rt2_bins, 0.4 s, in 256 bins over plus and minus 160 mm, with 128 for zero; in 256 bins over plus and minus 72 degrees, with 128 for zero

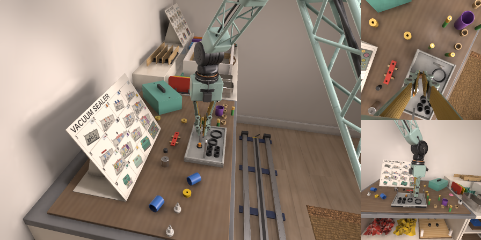R 474 -637 63, 0 0 -100, -96 -27 0, 11. Base. Camera 387 225 674, 17 -82 -55, -97 -22 2

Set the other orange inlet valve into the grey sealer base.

0 128 128 128 128 128 129 225 128 128 128
